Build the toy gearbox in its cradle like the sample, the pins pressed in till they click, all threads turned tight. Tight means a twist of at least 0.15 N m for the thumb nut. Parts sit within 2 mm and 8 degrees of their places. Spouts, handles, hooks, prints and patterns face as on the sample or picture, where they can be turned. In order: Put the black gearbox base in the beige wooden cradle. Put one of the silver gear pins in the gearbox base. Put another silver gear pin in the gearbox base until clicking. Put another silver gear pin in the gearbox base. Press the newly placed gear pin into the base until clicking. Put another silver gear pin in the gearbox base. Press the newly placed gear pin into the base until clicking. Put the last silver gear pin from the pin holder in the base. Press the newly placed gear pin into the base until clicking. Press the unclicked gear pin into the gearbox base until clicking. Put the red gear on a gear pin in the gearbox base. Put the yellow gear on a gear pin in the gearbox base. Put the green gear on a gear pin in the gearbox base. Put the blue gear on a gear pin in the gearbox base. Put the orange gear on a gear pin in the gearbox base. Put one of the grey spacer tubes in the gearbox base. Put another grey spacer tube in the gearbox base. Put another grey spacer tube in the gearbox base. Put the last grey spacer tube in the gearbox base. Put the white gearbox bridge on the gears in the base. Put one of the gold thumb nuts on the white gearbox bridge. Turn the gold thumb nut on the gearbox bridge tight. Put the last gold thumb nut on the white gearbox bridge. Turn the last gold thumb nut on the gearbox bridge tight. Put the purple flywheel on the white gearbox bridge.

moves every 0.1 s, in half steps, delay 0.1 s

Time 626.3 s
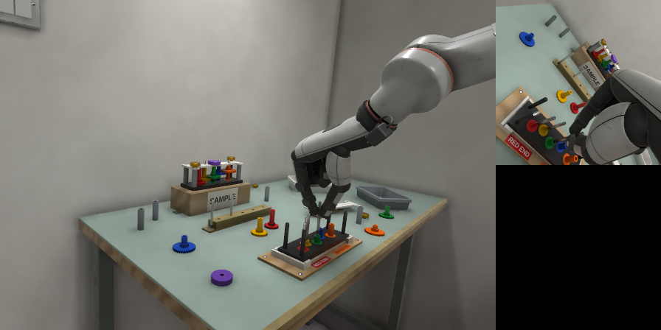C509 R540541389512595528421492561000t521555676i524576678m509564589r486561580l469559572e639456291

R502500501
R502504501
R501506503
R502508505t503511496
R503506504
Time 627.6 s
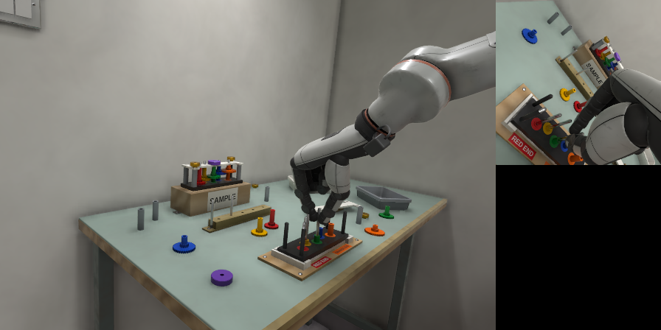C509 R540544390512595528421492561000t522555676i524576678m509564589r486561580l469559572e638456291

hold
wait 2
Rt501506498i501495498
Rt501500500i500499500
Rt500499500i500501500
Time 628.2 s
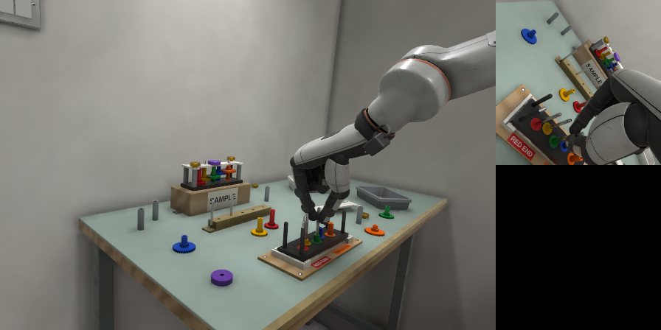C509 R540544390512595528421492561000t522554676i524576678m509564589r486561580l469559572e638456291

Rt500499500i500501500
Rt500498500i500502500
Rt500498500i499503500
Rt500495500i499507500m500498506r500499502l501498504
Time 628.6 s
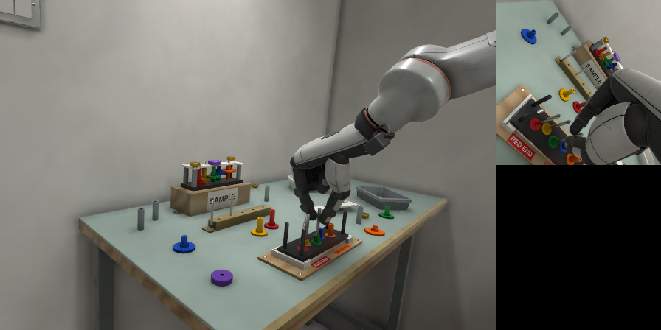C509 R540544390512595528421492561000t522552676i524578678m509564589r486561580l469559572e638456291

Rm500499506r500497509l500498504
Rt499498500i499505500m500499511r500499507l501497508
Rm500500506r500499504l500499505
R503504499m499501505r500500503l500500504
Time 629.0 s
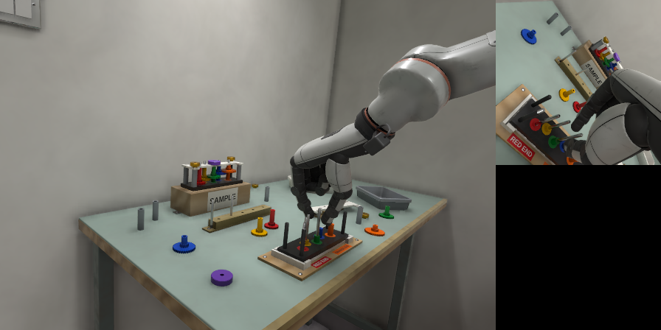C509 R540544390512595528421492561004t522548676i523585678m509562598r486559587l469556579e638456291

R505512498m499500503l501500502
R506520496m500500503r500500503l501500502
R506524496m500500503r500500503l501500502
R505524498m500500503r500500503l500500502
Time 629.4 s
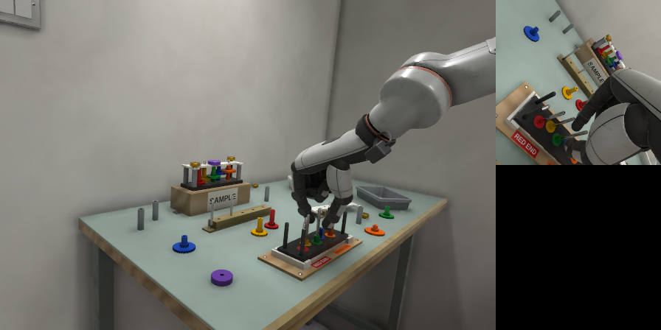C509 R540547390512595528421492561004t521548676i522585678m509562603r486558590l470556582e638456291

R503518499r500499502
R503514499r500499502l501499501
R503516499m500499501l501499501
R503518499
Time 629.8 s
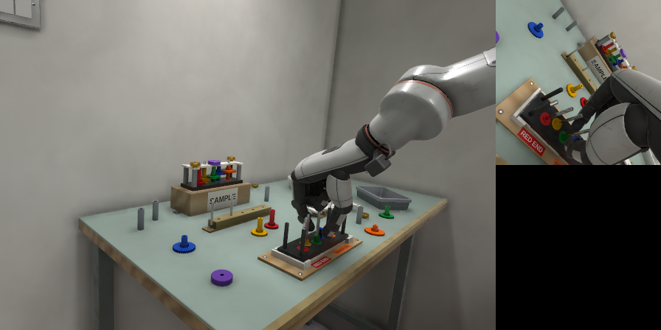C509 R541551389512595528421492561004t521548676i522585678m509562604r486557593l470556584e637456292

R503520499m500500502
R502516501m500500503
hold
Rm499500505
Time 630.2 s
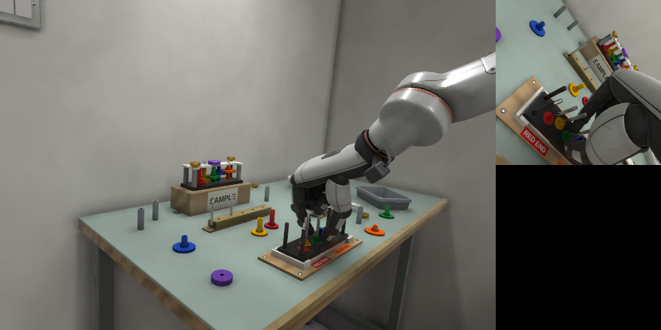C509 R540553389512595529421491561004t521548676i522585678m509562603r486557594l470555585e636456293

hold
Rm499500506
R504502500
R504486500m500501506
R502466501
R502442501m500501501
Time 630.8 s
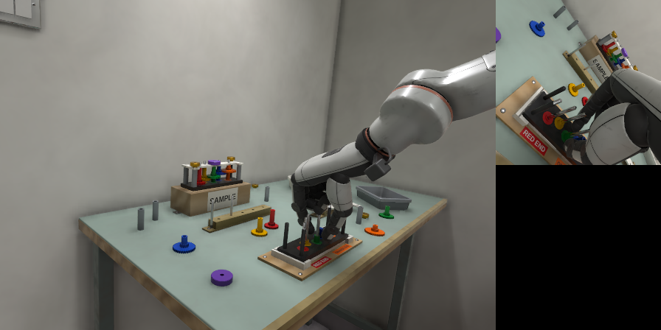C509 R541552389512595528421492561004t521548676i522585678m508561608r486557594l470555585e637456292

R500432500m500500498
R497432501m500500497
R487444509
R473460518m500500498
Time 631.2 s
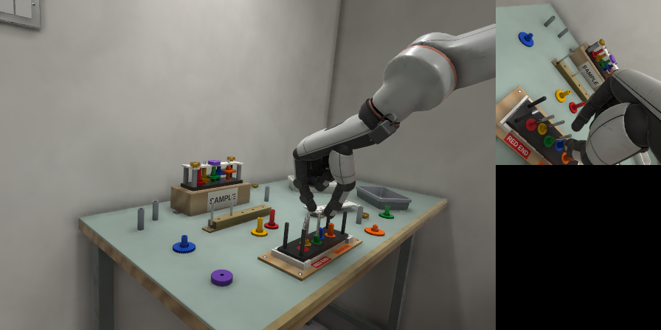C509 R540538390512595528421492561004t521548676i522585678m509562607r486557594l470555585e640457290

R455480533501502498500
R434492548500504500500
R422502555500506500500
R418502558502506501500
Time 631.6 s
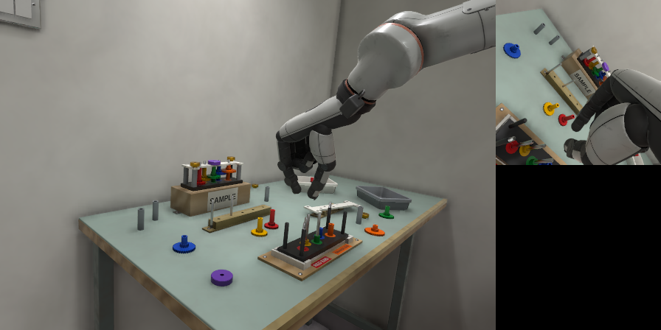C509 R530533396513595528422493563004t521548676i522584678m509562606r486557594l470555585e631455298

R416502557
R413502560504504502500
R418502558
R425500552503504504500
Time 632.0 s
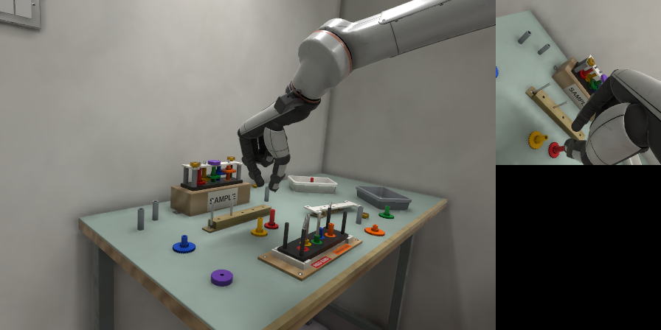C509 R512534409515595527425494566004t521548676i522584678m509562606r486557594l470555585e612456312

R438502545503504504500
R452508534
R469518523
R486534511
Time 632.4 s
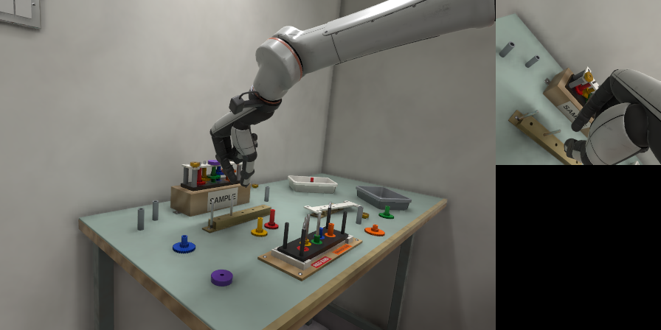C509 R497535418516595526427493568004t521548676i522584678m509562606r486557594l470555585e599461322

R496544503
R501550498501502503500
R503542499
R503534499
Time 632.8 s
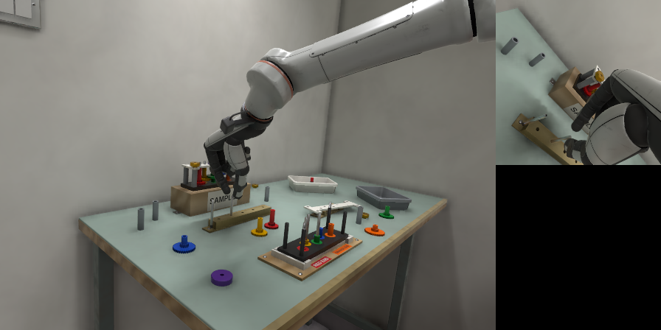C509 R495545420515595527427493568004t521548676i522584678m509562606r486557594l470555585e596462324

R503520499
hold
hold
hold
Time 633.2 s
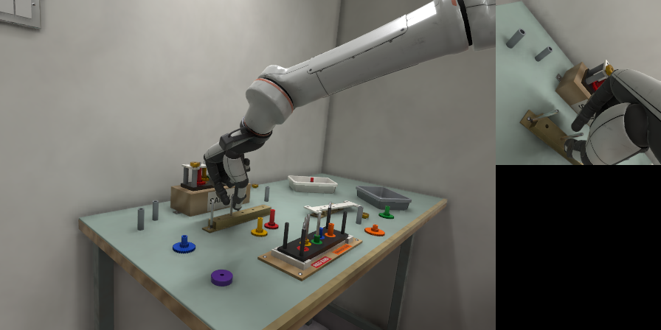C509 R495550420515595527427492568004t521548676i522584678m509562606r486557594l470555585e595463325

hold
hold
hold
R504496497
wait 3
Rt500504500i500496500
hold
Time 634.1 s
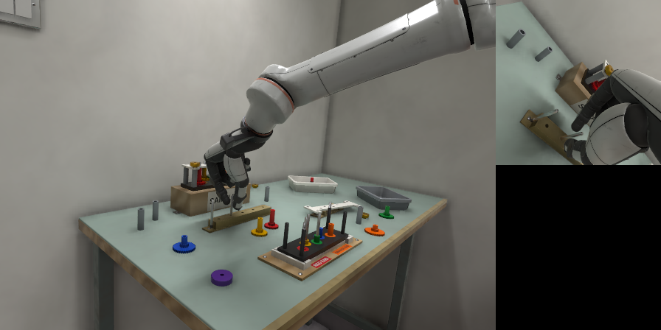C509 R495550420515595527427492568004t521548676i522584678m509562606r486557594l470555585e595463325

Ri500496500
Rt500503500i500496500
Rt500503500i500496500
Rt500503500i501496500
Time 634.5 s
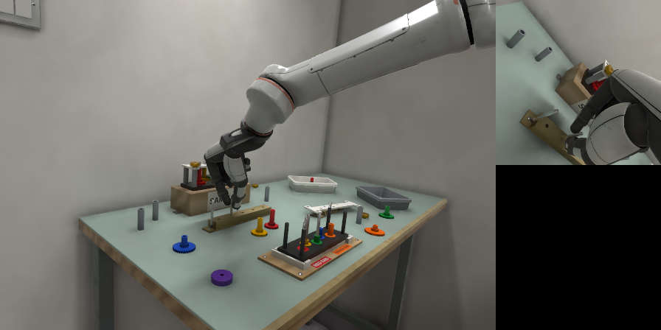C509 R495550420515595527427492568000t521552676i523580678m509562605r486557594l470555585e595463325

Rt500501500
Rt501503499i501496499m500500499r500500499l500500499
Rt501507498i501493497m500500496r500500496l500501497
Rt501510497i501490496m500500495l501501496
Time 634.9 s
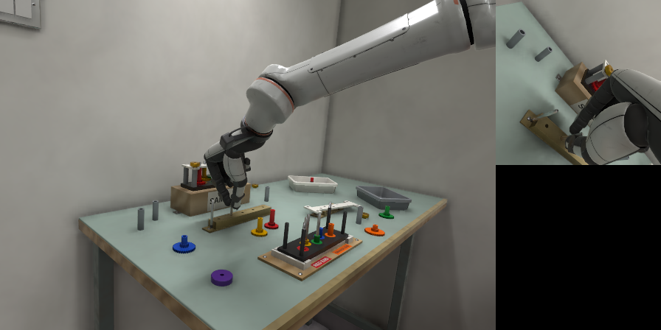C509 R495550420515595527427492568000t521553676i523577678m509562605r486557594l470555584e595463325

Rt501510497m500500495r500500496l501501496
Rt501511497i502490497m500500496r500500496l501501496
Rm500500496r500500496
Rm500500496r500501496l500501497
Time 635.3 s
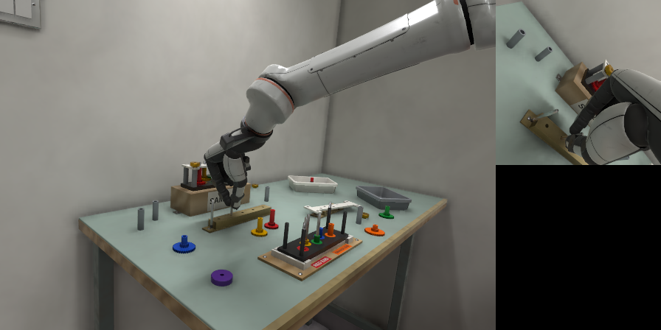C509 R495550420515595527427492568000t521554676i523576678m509562599r486557588l470557579e595463325

Rt501511496i501489496m500500496r500501496l500501497
R501488498m500500496r499501496l500501497
R501472498m500500496r499501496l500501497
R504452497m500500496l500501497
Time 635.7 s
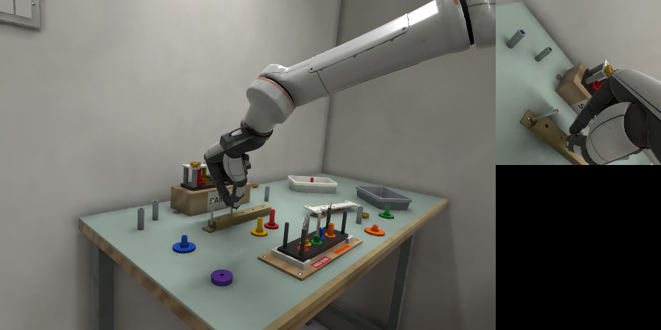C509 R495549420515595527427492568000t521555676i523576678m509563594r486558583l470558575e595463325

R509440495m500501497r500502498l500501498
R524442487500498500500
R545456477
R568466466500496500500m500500499r499502499
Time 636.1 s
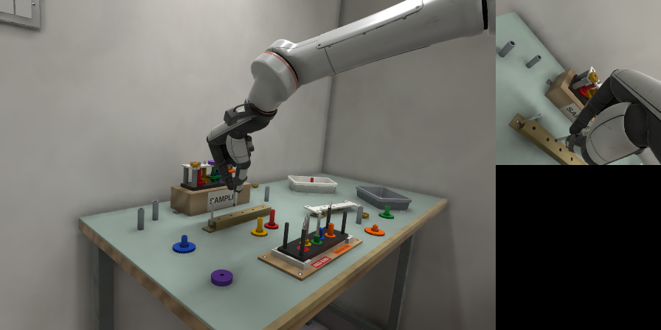C509 R497538418515595527427492568000t521555676i523576678m509564590r486560580l469559573e599461322

R584474456500494500500
R594476453
R595478451498496499500
R596480449497496496500
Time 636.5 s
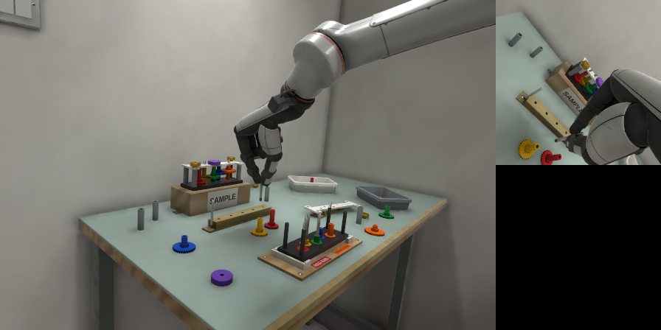C509 R514532410513595529425491565000t521555676i523576678m509564590r485561580l469559572e615455311

R595480451497496496500
R586480455498496499500
R576482464498496499500
R559486471
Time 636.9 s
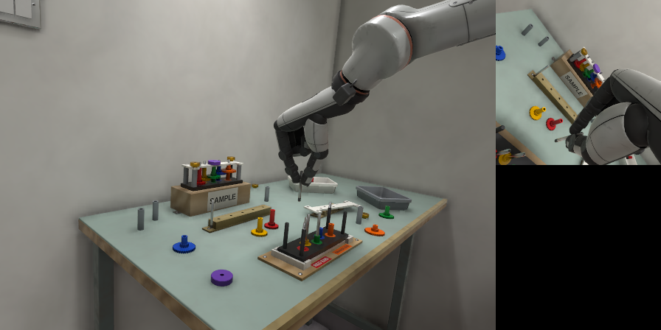C509 R534528400512595529422490562000t521555676i523576678m509564589r485561580l469559572e632455296

R538492481497498496500
R523496489
R511498496
hold
